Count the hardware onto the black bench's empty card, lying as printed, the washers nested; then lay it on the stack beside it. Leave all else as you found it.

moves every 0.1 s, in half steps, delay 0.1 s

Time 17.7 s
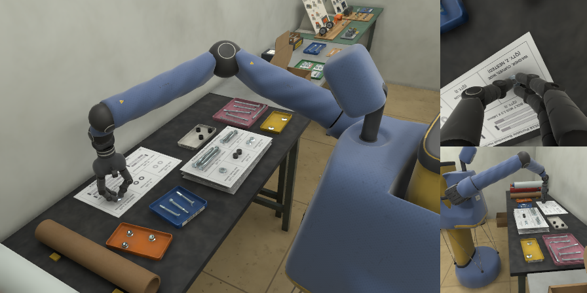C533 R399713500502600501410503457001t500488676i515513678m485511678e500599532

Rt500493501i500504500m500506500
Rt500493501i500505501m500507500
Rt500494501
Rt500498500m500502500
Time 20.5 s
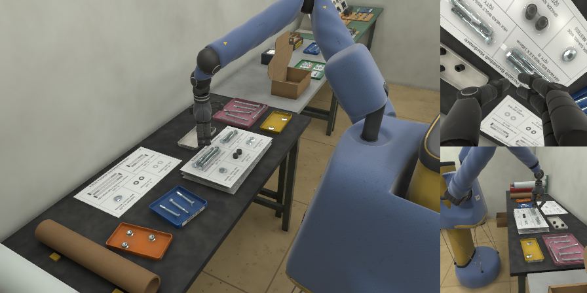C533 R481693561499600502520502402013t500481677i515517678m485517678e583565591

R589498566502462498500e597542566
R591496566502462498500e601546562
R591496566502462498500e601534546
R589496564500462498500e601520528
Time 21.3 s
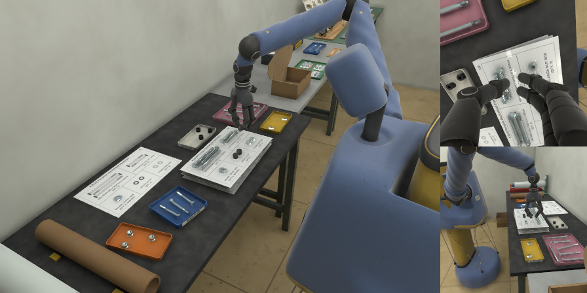C533 R518693588498600502567503426013t500481677i515517678m485517678e623575606

R591496568502464498500e600530508
R589500564502464498500e596532506
R585504562502464498500e590536506
R577510555502466498500e580540505
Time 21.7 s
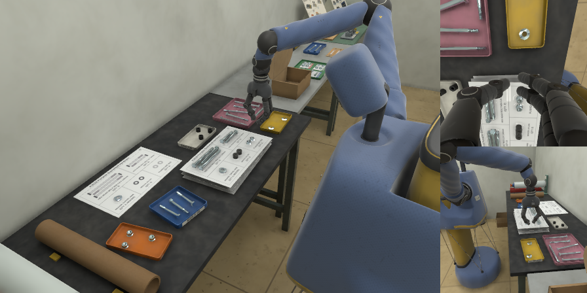C533 R539693604497600501587503450013t500481677i515517678m485517678e650584608

R565518547502472498500e564540505
R549522535502478498500e546542509
R536524525502482498500e534552517
R522518514502488498500e520548518
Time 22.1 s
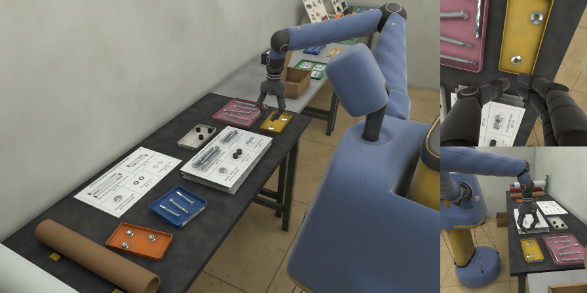C533 R552698613497600500595503469013t500481677i515517678m485517678e662593610

Re508530512
hold
hold
hold
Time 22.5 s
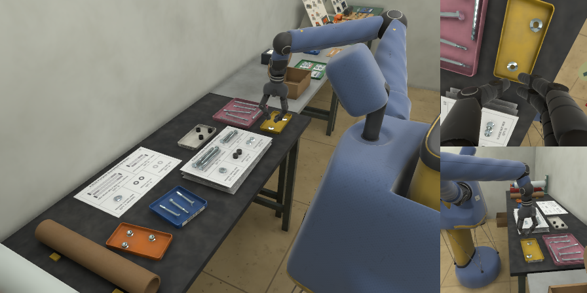C533 R554700615497600500596503472013t500481677i515517678m485517678e663596611

hold
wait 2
R498496496
hold
hold
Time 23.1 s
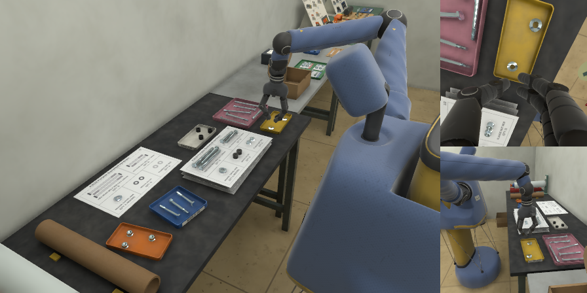C533 R554700615498600501596503472013t500481677i515517678m485517678e662596611

hold
R504516512
R508534526
R508546526e504526510
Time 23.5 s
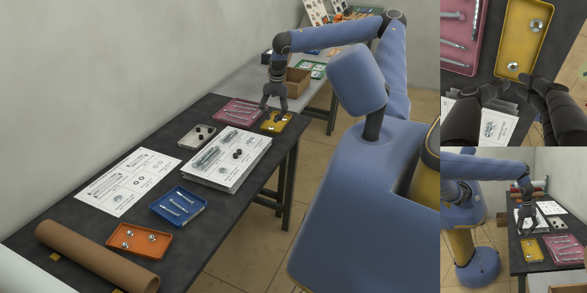C533 R554702617498600500596502472013t500481677i515517678m485517678e662599612

R504546518e502522510
R502538508e502518508
R502526500e502518508
R500512498
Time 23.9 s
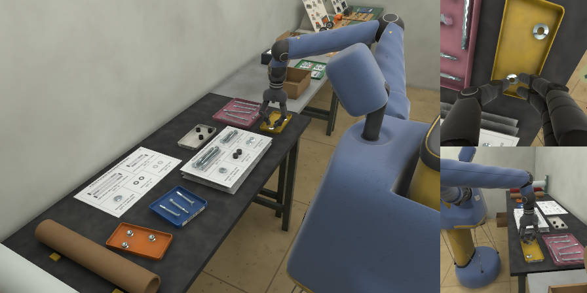C533 R555712620498600500596502472013t500481677i515517678m485517678e662601613

hold
hold
R500496496
hold
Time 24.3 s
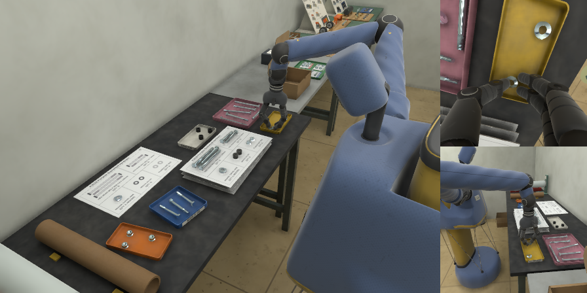C533 R555713620498600501596502472013t500481677i515517678m485517678e662602614

hold
hold
R500498498
R500500498
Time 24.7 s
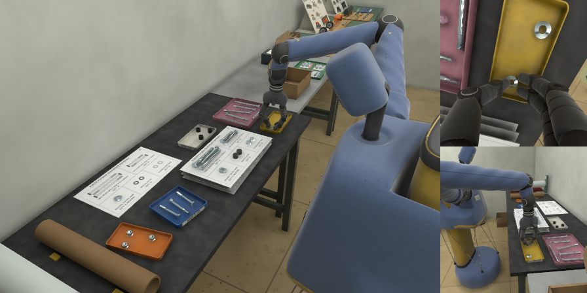C533 R555713620498600501596503472013t500481677i515517678m485517678e662602614

R500502498
R500504498
R500496498
Ri500499500
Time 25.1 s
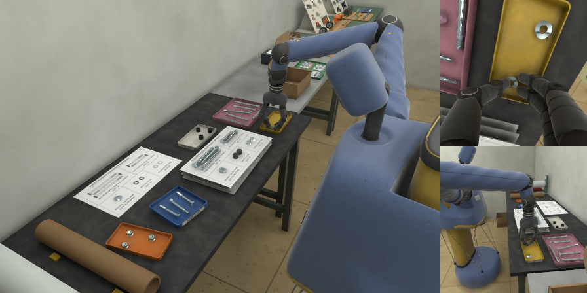C533 R555713620498600501596503472013t500482676i515517678m485517678e662602614

hold
hold
hold
hold
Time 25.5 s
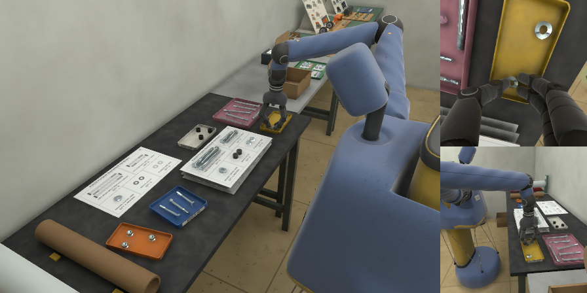C533 R555713621498600501596503472013t500481676i515517678m485517678e662602614

Rt500503500i500497500m500498500
Rt500505500i500495500m500496500
hold
Rt500505500i500495500m500496500
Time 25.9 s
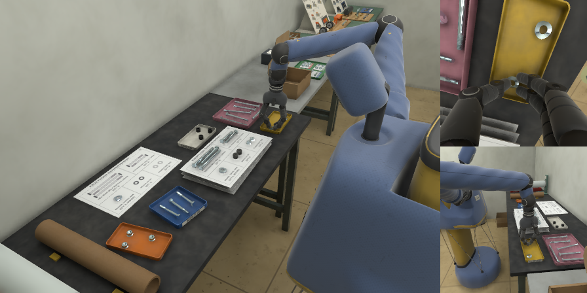C533 R555713621498600501596503472008t500484677i515514678m485515678e662602614

Rt500505500i500495500m500501500
Rt500505500i500495500
Rt500502499i500499499m500499500
Rt500504497i500497498m500496499
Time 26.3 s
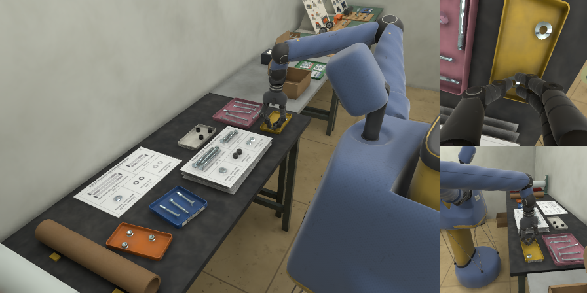C533 R555713621497600501596503472002t500487677i515510679m485515678e662602614

R502500496t500506496i500496497m500494498
Rt500507497i500495498m500494498
hold
hold
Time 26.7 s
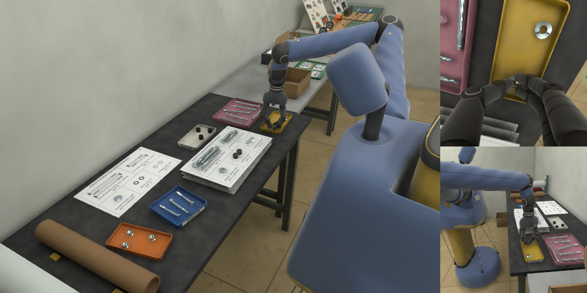C533 R555713620497600501596503472002t500487676i515510678m485513677e662602614

R500474498
R498448496
R490424488502496500500
R478414478500492500500e486456484
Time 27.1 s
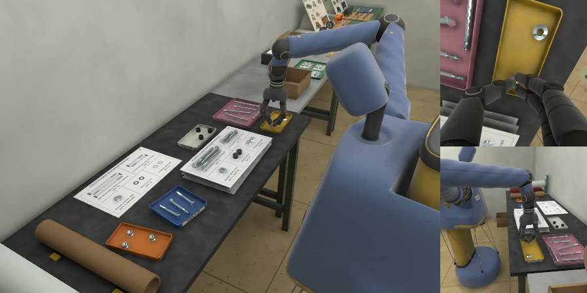C533 R554704620497600501596503473001t500488676i515510678m485513678e663599612

R453424459500488500500e460446487
R433446443500488500500e436446491
R419472432500488498500e420452497
R415488430500490500500e414462498
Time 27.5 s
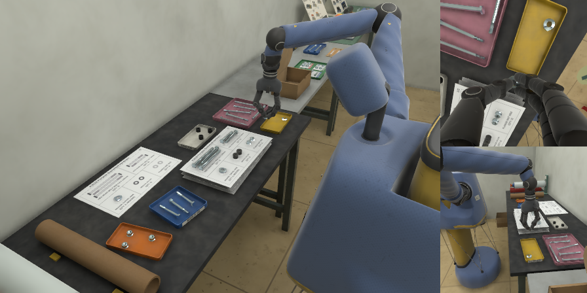C533 R541693609498600501598502481001t500488676i515510678m485513678e650587610

R413496428500490500500e412470500
R415498426498488502500e410474496
R413498424498488502500e410476494
R413498426498488502500e408478492
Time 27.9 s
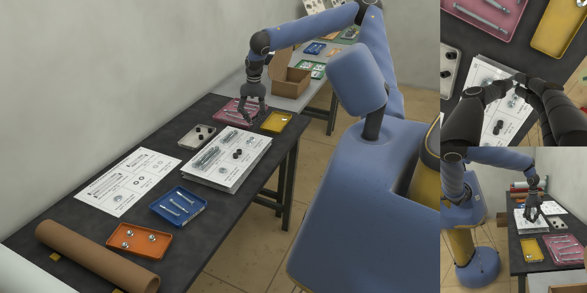C533 R523692595498600501599502489001t500488676i515510678m485513678e630579608

R413500426498490502500e406482490
R413498426500490502500
R413498426500488502500
R413498426498488502500e406490480
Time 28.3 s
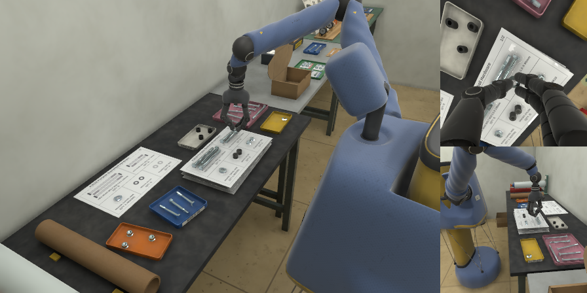C533 R505692580498600501600502497001t500488676i515510678m485513678e608574604

R415498428498490502500e408490476
R413496426500490502500e408494474
R415498426500488502500e407496470
R415498428500488502500e409498468
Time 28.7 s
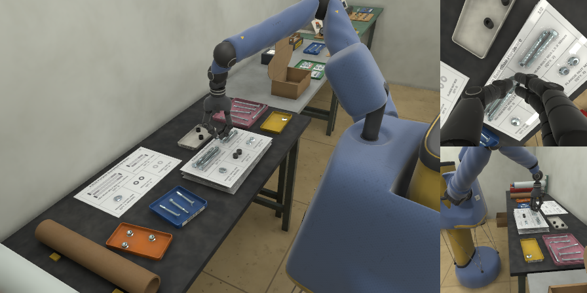C533 R486692565498600500600502505001t500488676i515510678m485513678e587571597

R415498428500488502500e411500466
R413496426498490502500e411502460
R415498426498490502500e411504458
R415498428500488502500e413504454
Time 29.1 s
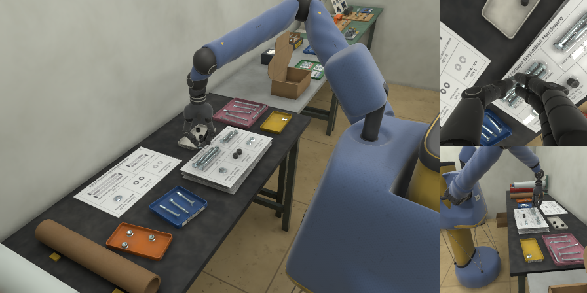C533 R468693550498600500599502513001t500488676i515510678m485513678e567570588

R415498428500488502500e413506450
R415498426500490502500
R415498426500490502500
R415498428500488502500
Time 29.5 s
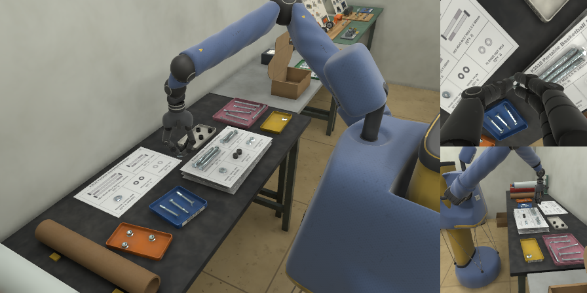C533 R449692535498600500598502521001t500488676i515510678m485513678e548571576

R415498428500488502500e421512437
R415498426500488502500e423510429
R415496426500490502500
R415498428500490502500
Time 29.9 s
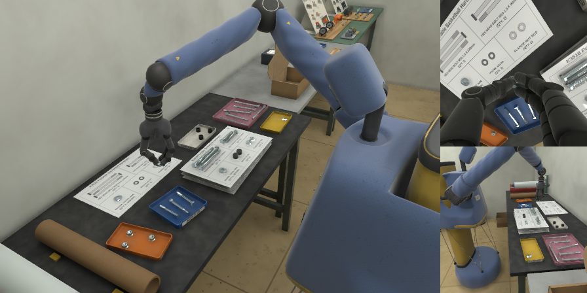C533 R431692520498600499596502529001t500488676i515510678m485513678e532573560

R415498428500490502500
R415502428500488502500
R417508430500488502500
R425516437500490502500
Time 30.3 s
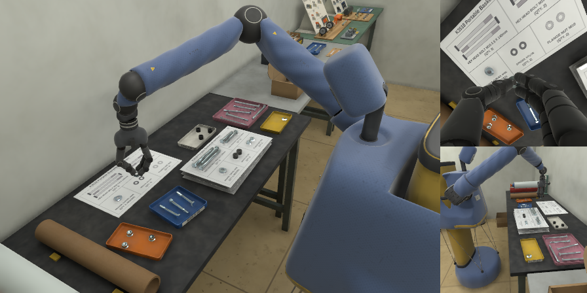C533 R413693506498600499593502537001t500488676i515510678m485513678e517578543

R437526447502492502500
R451532457502494502500
R467534469500494502500
R480528482
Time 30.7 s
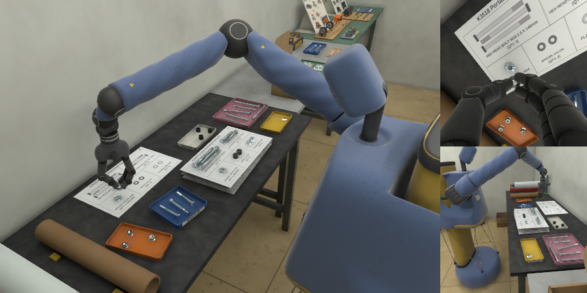C533 R402700496499600499591502542001t500488676i515510678m485513678e507585531

R490516492500498502500
hold
hold
R504496500500500502500
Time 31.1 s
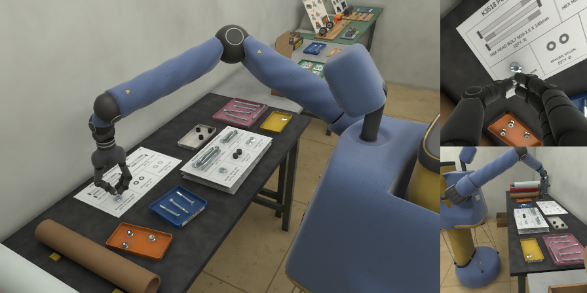C533 R400702495498600499590502543001t500488676i515510678m485513678e506586530

R502498500
hold
R502498498
hold
hold
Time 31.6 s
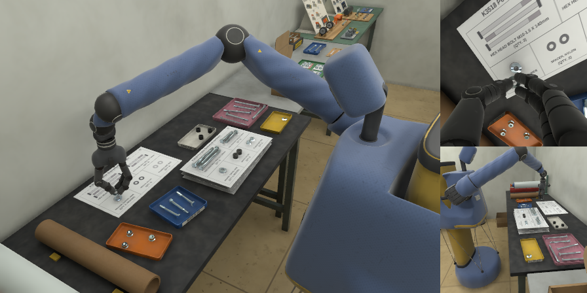C533 R400702495497600499590503543001t500488676i515510678m485513678e506586531

R504498500
hold
hold
R502496498
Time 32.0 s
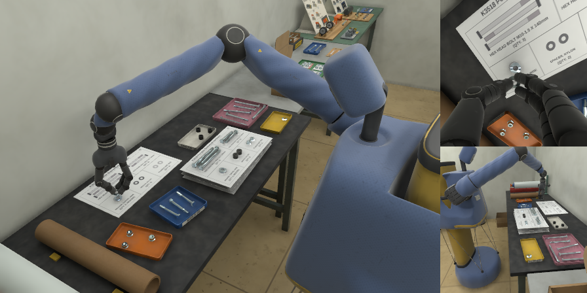C533 R400702495497600499590503543001t500488676i515510678m485513678e506586531

hold
R498504506500498500500
R494516518500496500500
R492526524500494500500
R492532522
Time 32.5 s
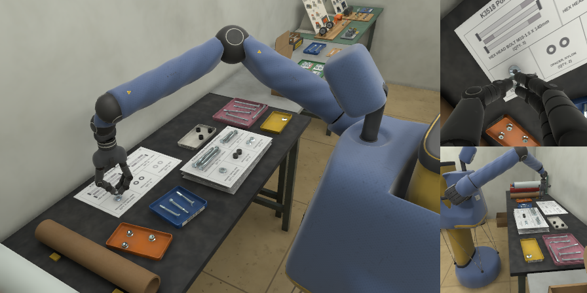C533 R399706499498600499589503545001t500488676i515510678m485513678e505588532

R496530514500496500500
R498526506
R500514500
hold
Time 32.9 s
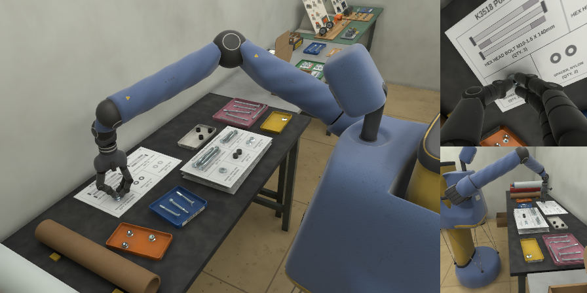C533 R398712501498600499588502547001t500488676i515510678m485513678e504592533

hold
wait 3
R500498500
hold
hold
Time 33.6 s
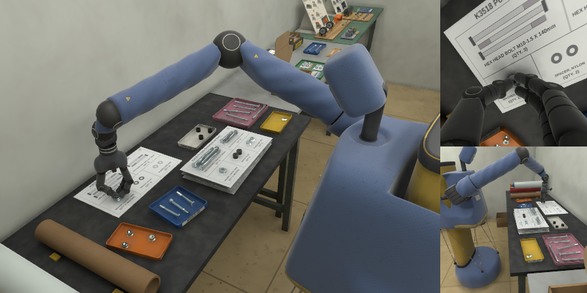C533 R398712501498600499588503547001t500488676i515510678m485513678e504592533

hold
R500500498
R500502498
R502504498
R502504500
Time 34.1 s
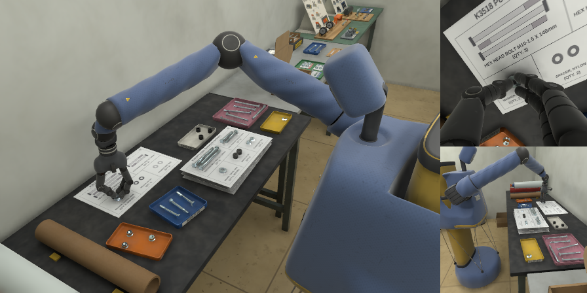C533 R398712501498600499588503547001t500488676i515510678m485513678e503592533

R502498498
hold
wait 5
Rt500505497i500497498m500496498
R502498500t500500499i500501499m500499499
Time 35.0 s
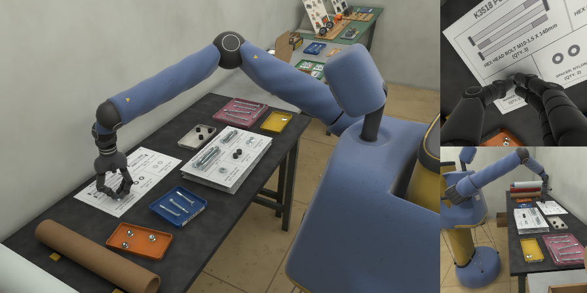C533 R398712501498600499588503547001t500488676i515510678m485513678e503592533

Rt500495500i500506500m500503500
Rt500494501i500507501m500504501
Rt500493501i500507501m500504501
Rt500495501m500504501
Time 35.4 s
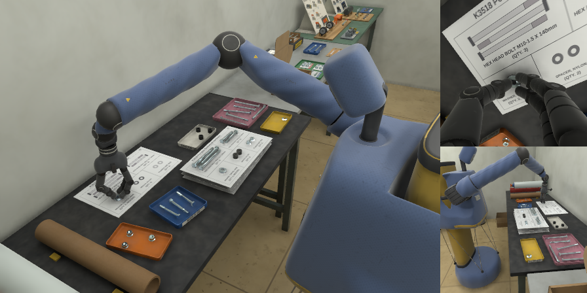C533 R398712501498600499588503547009t500484676i515515678m485515678e503592533

R500488498t500496501i500501500
R500472498t500499500
R502458498t500501500m500500501
R502450500m500499500
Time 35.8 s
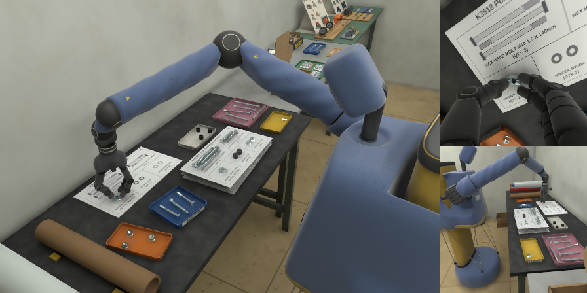C533 R398709501498600499588503547015t500480677i515517678m485518678e505590532

R502460500
hold
hold
hold
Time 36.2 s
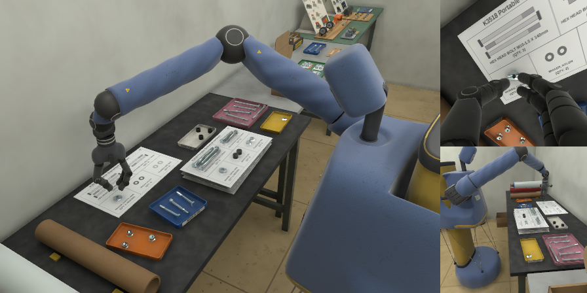C533 R398703501498600499588503547014t500481677i515517678m485517678e506587531

hold
R502496498t500499500i500501500m500501500
Rt500488504i500512504m500512504
Rt500466508i500535507m500536507
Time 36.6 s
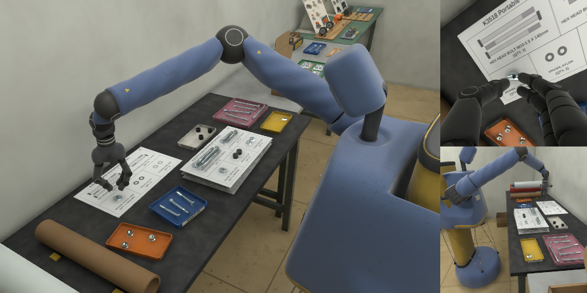C533 R398703501498600499588503547018t500479678i515519679m485519679e506587531

Rt500445504i500552505m500549504
Rt500441496i500558497m500553499
Rt500458493i500539494m500543493
Rt500478494i500525494m500527494
